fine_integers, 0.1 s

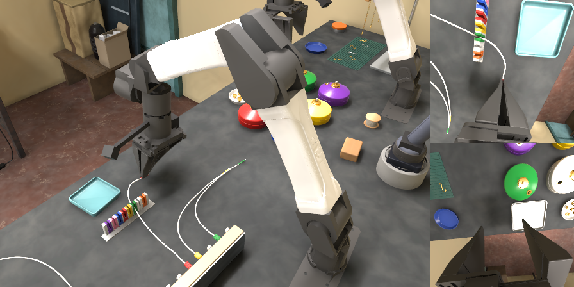R 399 -291 119, -9 5 -100, 4 100 4, 75. L 467 336 32, 2 10 -99, 99 -15 1, 2. Camera 14 746 625, 41 -64 -65, -84 -54 0
39895,-29111,11872,-522,-30540,-676,7500,46680,33563,3236,-23361,-20027,-1242,153

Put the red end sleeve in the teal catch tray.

39896,-29096,11873,-515,-30541,-677,7500,46798,33566,3239,-23453,-19940,-1286,0
